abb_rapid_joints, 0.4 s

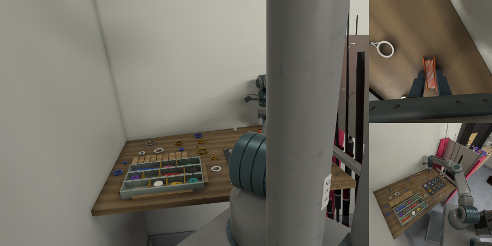R joints -100 -77 -115 57 -65 77 -50, 446 -555 17, -1 0 -100, 37 -93 -1, 22. Torso joints 436. Base. Camera -170 331 485, 77 -53 -35, -60 -79 -12
MoveAbsJ [-100.3,-77.2,-115.2,57.1,-65.1,77.2,-49.8], vmax, fine, tool0;
g_MoveTo 22.1;
Set_torso [436.1];
Set_base [0.0,0.0,0.0];

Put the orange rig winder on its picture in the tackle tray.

MoveAbsJ [-100.2,-77.0,-115.1,57.3,-65.0,77.4,-49.7], vmax, fine, tool0;
g_MoveTo 19.1;
